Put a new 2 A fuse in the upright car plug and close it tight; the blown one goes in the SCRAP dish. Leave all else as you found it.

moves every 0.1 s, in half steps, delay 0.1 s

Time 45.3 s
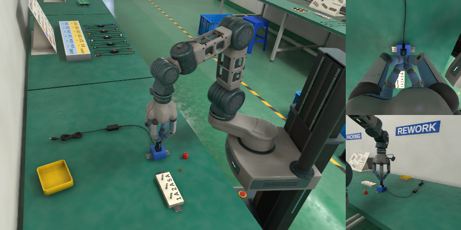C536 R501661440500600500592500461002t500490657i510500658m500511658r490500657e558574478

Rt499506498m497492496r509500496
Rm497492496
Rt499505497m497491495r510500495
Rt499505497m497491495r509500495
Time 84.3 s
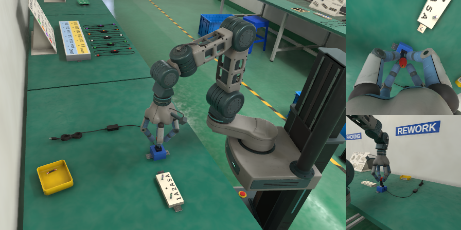C536 R501663440500600500401500484029t500476657i524500657m500524657r476500657e559573475

R500500500500378500500
R500500500500378500500
R500500500500376500500
R500500500500376500500
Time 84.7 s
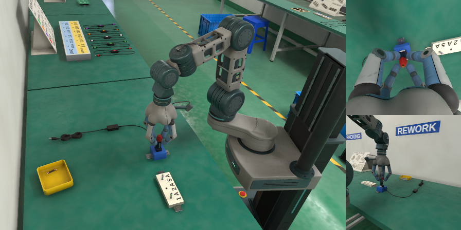C536 R501664440500600500451500413029t500476657i524500657m500524657r476500657e558573476

R500500500500378500500
R500500500500378500500
R502500500500378500500
R500500500500378500500
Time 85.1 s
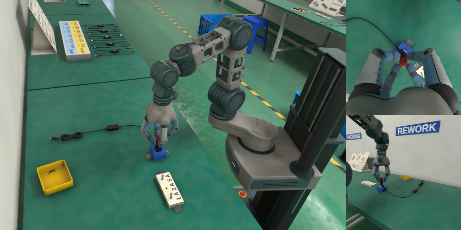C536 R501664440500600500548500412029t500476657i524500657m500524657r476500657e557574478

R500500500500378500500
R500498500500378500500t500504500i496500500m500495500r505500500
R500498500500378502500
R500500500500400502500t500504500m500495500
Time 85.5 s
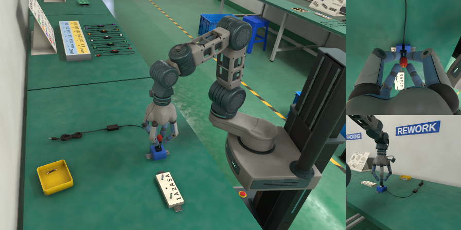C536 R501663440500600500596500472026t500478657i523500657m500522657r477500657e557574479

R500500502500448500500t500504500i496500500m500495500r505500500
R500500500500484500500t500504500i496500500m500495500r505500500
Rt500504500m500497500r505500500
Rt500502499i497500499m500495498r504500498
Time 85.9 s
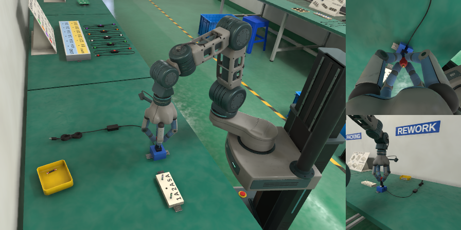C536 R501663440500600500600500507018t500481658i519500657m500518658r482500658e557574479

Rt500507496i489500494m500487493r511500494
Rt500512493i481500489m500480488r519500489
Rt500513493i480500488m500479487r520500488
R500500500500528500500t500515492i476500486m500475485r523500486
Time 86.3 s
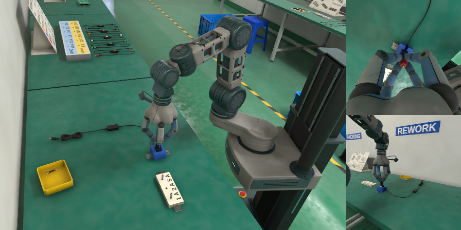C536 R501663440500600500600500506015t500483657i518500657m500517657r484500657e557574479

R500500500500574500500t500516491i476500485r524500485
R500500500500608500500m500475485
R500500500500622500500e498500501
R500500500500624500500
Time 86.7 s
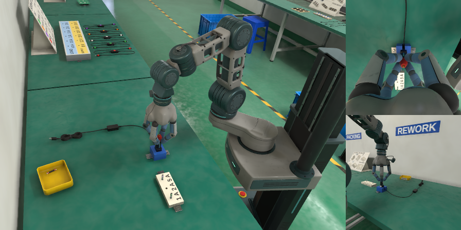C536 R501664440500600500581500442014t500483656i517500656m500516657r484500657e557574479

R500500502500622500500
R500500500500622500500
R500500500500624500500
R500500500500622500500
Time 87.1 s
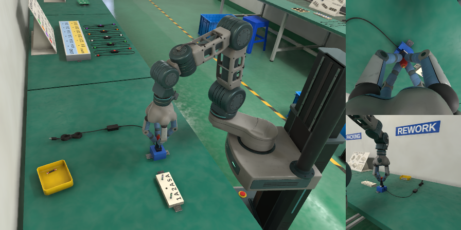C536 R501664440500600500516500401014t500483656i517500656m500516657r484500657e557574478

R500500500500622500500
R500500500498622500500
R500500500498622500500
R500500500500622500500
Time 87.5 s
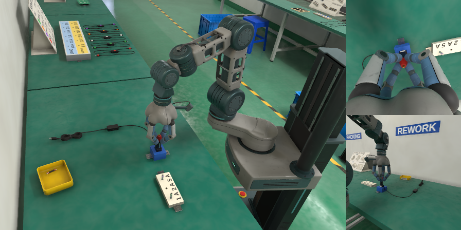C536 R501664440500600500425500433014t500483656i517500656m500516657r484500657e558573477

R500500500500624498500
R500498500500624500500
R500500500500622500500e503500497
R500500498500622500500
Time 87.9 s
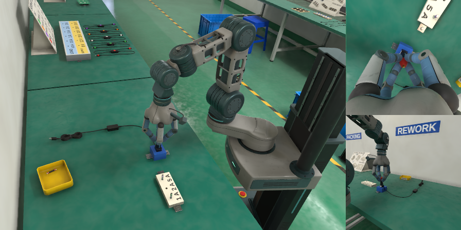C536 R501664440500600500400500506014t500483656i517500656m500516657r484500657e559573475

R500500500498622500500
R500500500500622500500
R500500500500622500500
R500500500500622500500t500508496i487500493m500487493r513500493
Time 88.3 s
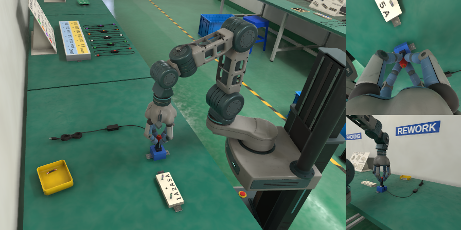C536 R501664440500600500442500582014t500483656i517500656m500516657r484500657e559573473

R500500500500622502500t500499500i501500500m500501500r501500500
R500500500500596500500t500498500i502500500m500502500r498500500
R500498500500548500500t500496500i504500500m500504500r496500500
R500500500500486500500r496500500
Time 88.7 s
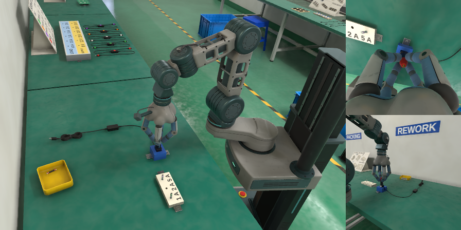C536 R501664440500600500514500599019t500481657i520500657m500519657r482500657e561573470

R500500500500426500500t500497500
R500500500500390500500m500503500r496500500
R500500500500378500500t500498501i501500501m500503500e491500522
R500500500500378500500i502500501
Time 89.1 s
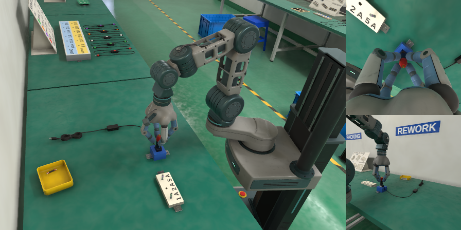C536 R501664440500600500450500586026t500477657i522500657m500523657r477500657e560573472

R500500502500378500500t500498501m500502500r498500500
R500500500500378500500
R500500500500378500500
R500500500500378500500i501500500
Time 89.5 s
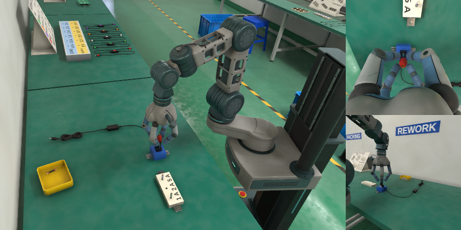C536 R501664440500600500401500515030t500476658i524500657m500524657r476500657e559573475

R500500500500378500500
R500500500500378500500
R500500500500378500500
R500500500500378500500
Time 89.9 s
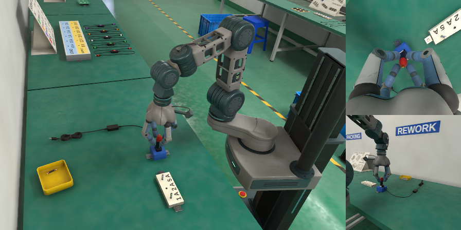C536 R501664440500600500419500441030t500476658i524500657m500524657r475500657e558573476

R500500500500378500500
R500500500500378500500
R500500500500378500500
R500498500500378500500
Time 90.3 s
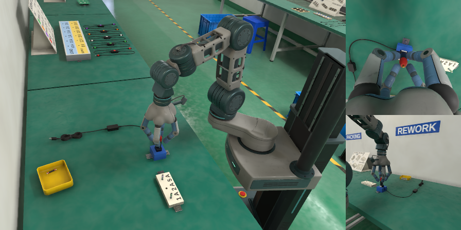C536 R501664440500600500507500400030t500476658i525500657m500524657r475500657e557574478

R500500500502378500500
R500500500500376500500
R500500500500376500500
R500500500500378500500t500505500i495500500m500496500r504500500
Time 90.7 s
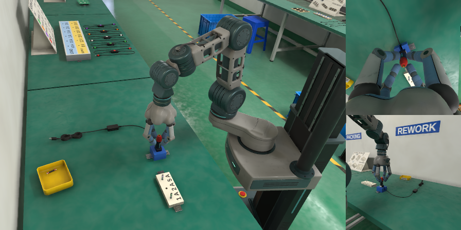C536 R501664440500600500576500435030t500476658i525500657m500524657r475500657e557574478

R500500498500378502500
R500500500500406502500t500505500m500496500r504500500
R500498502500452500500t500505500i495500500m500496500r504500500
R500500500t500505500i495500500m500496500r504500500
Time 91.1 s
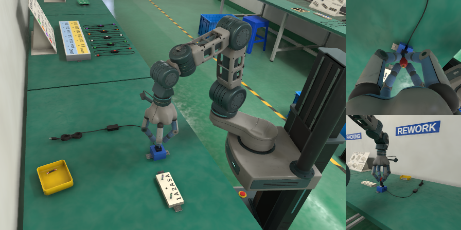C536 R501664440500600500600500504021t500481658i520500657m500521657r479500657e556574479

R500500500t500506500i495500500m500495500r504500500
Rt500502499i499500499m500499499r501500500
Rt500508495i489500494m500489494r510500495
Rt500514492i479500488m500479488r519500489
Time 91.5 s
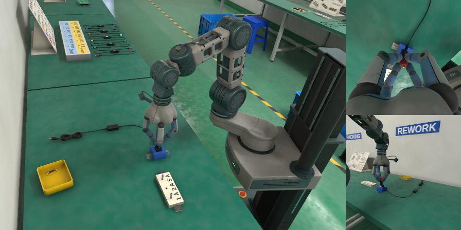C536 R501664440500600500600500506018t500483658i518500658m500520658r481500658e556574479

R500500500500508500500t500518489i473500483m500472483r526500484
R500500500500548500500t500512494i481500490m500480489r518500490
R500500500500592500500i482500490
R500500500500614500500i481500490m500478488r518500490
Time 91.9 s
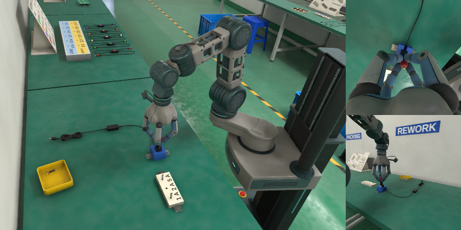C536 R501664440500600500598500483015t500485657i516500657m500519657r483500657e556574479

R500500500500618500500t500514493i479500488m500476486r521500488e500500502
R500500500500620500500t500515491i476500486m500474484r523500486
R500500500500620500500t500516491i475501485m500472483r524501485
R500500498500620500500i475501485r524501485
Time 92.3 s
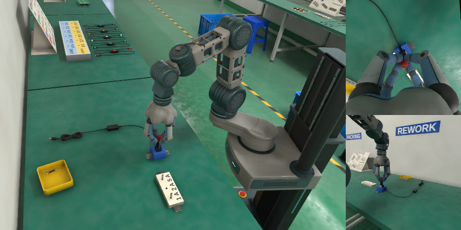C536 R501664440500600500551500414015t500485656i516500657m500519657r483500656e557574479

R500500500500618500500m500473484r524501485
R500500500500618500500
R500500500500620500500
R500500500500620500500
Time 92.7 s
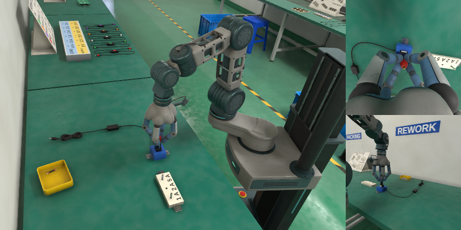C536 R501664440500600500457500410015t500485656i516500657m500519657r483500656e558573477

R500500500500618500500
R500500500500618500500
R500500500498620500500i475501485r524501485
R500500500498620500500i475501485r524501485e500500498
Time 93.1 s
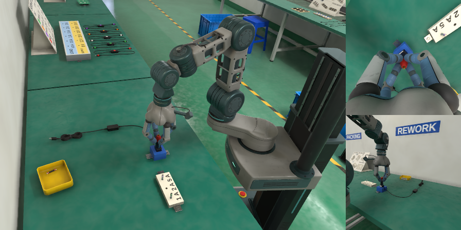C536 R501664440500600500403500475015t500485656i516500657m500519657r483500656e559573475

R500500500500618500500i476501485r524501485
R500500500500618500500t500515492i476502485r524502486
R500500500500616500500i476502485r524502485
R500500500500598500500i475502485r524502485
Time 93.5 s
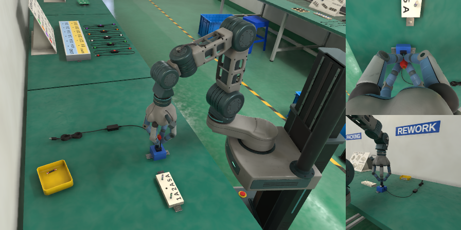C536 R501664440500600500418500557015t500485656i516500657m500519657r483500656e559573474

R500500500500578500500i475502485r524502485
R500500500500556500500i476502485r524502485
R500500500500540500500i476502485m500472483r524502485
R500500500500532500500t500513494i479502488m500476486r521502488
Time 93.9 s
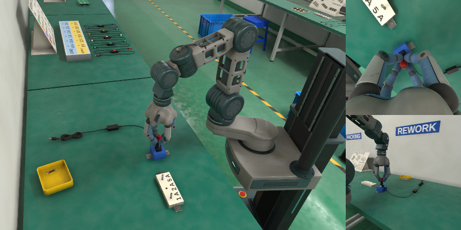C536 R501664440500600500451500587015t500485656i516500657m500519657r483500656e560573472

R500500500500530500500t500510495i483502491m500479489r517502491
R500500502500530500500i481502490m500478488r518502490
R500500502500532500500t500513493i479502488m500476486r521502488
R500500500500532500500t500515492i476502485m500474484r523502486
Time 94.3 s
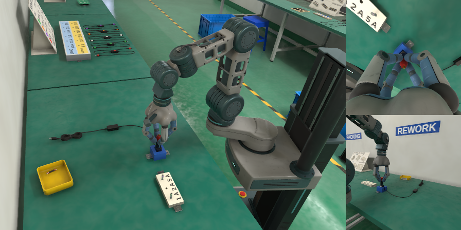C536 R501664440500600500472500596015t500485657i517500657m500518657r483500656e560573471

R500500500500532500500t500516491i475502484m500473483r524502485
R500498500500532500500i475502484r524502485
R500498500500530500500i475502485r524502486
R500500500500522500500i475502485r524502486
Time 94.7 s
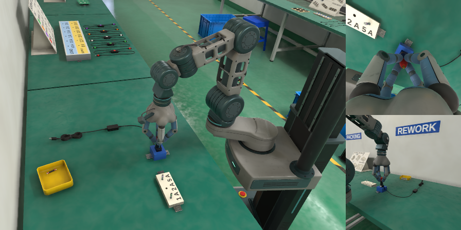C536 R501664440500600500492500600014t500485657i516500657m500518657r483500656e561573471

R500500500500516500500i475503485r524502486
R500498500500512500500i475503485r524503486
R500498500500512500500i475503485r524503486
R500500500500512500500i475503485r524503485
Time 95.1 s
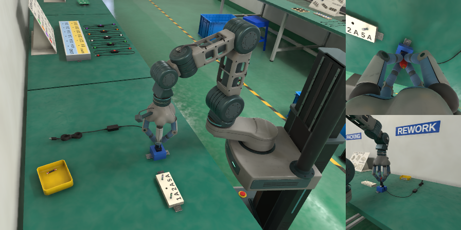C536 R501664440500600500503500600014t500485657i516500657m500518657r483500656e561573470

R500500500500498500500i475503485r524503485
R500500500500494500500i475503485r524503485
Ri475503485r524503485
Ri475503485r524503485
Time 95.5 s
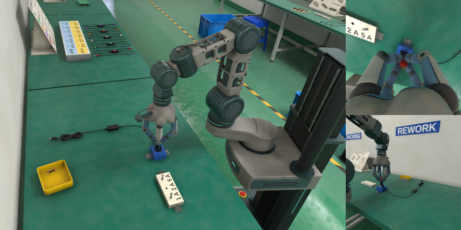C536 R501664440500600500503500600014t500485657i516500657m500518657r483500656e561573470

Ri475503485r524503486
Ri475503485r524503486
Rt500510495i485502492m500483491r515502492
Rt500502499i497500499m500497499r503500499
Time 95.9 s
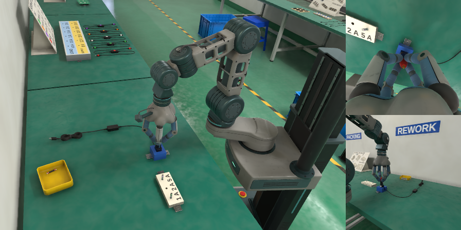C536 R501664440500600500503500600014t500485657i516500657m500518657r483500656e561573470

Rt500498500i502500500m500502500r498500500
Rt500496500i504500500m500504500r496500500
Rt500492500i506500500m500506500r493500500
Rt500492500i507500500m500507500r493500500
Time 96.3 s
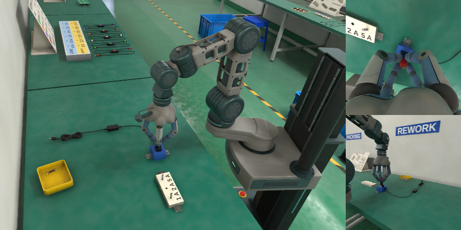C536 R501664440500600500503500600023t500480657i520500657m500522657r479500657e561573470

Rt500495500i505500500m500503500r496500500
hold
R500494500t500490500i510500500m500508500r491500500
R500482500t500480500i520500500m500519500r481500500
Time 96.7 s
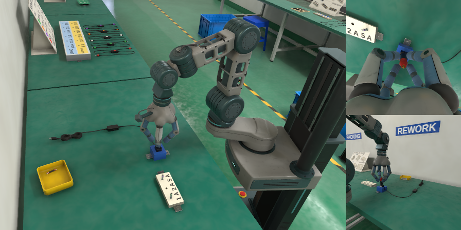C536 R501664440500600500503500600034t500473657i526500657m500526657r474500657e561573470

R500462500
R502438500r488500500
R503420505m500505500
R503412515
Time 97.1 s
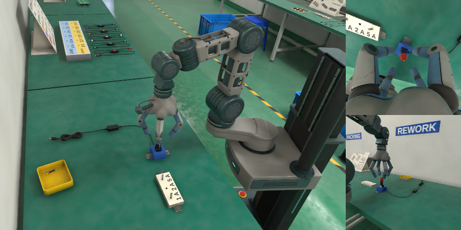C536 R501652440500600499503501600069t500455657i544500657m500544657r456500657e565573471

R507414530
R514426553
R519444568
R519464574
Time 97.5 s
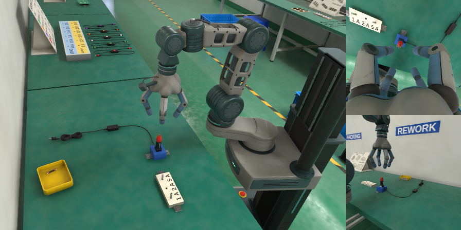C536 R504636450500600499503501600070t500455657i545500657m500544657r456500657e571574475

R517480566e526504529
R513490548
R507494530
R503496513
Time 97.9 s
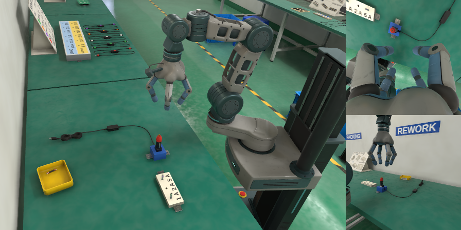C536 R506633461500600499503501600070t500455657i545500657m500544657r456500657e576574480

hold
hold
R500500500
hold
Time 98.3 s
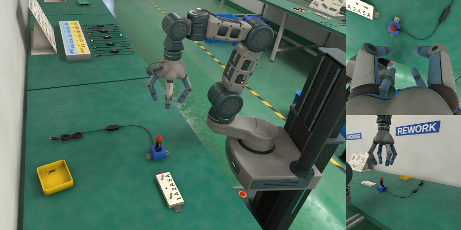C536 R507633461500600500503500600070t500455657i545500657m500544657r456500657e576574480

hold
hold
hold
hold
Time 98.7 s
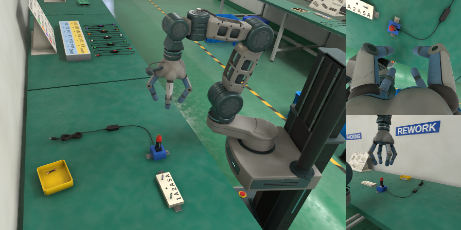C536 R507633461500600500503500600070t500455657i545500657m500544657r456500657e576574480

done
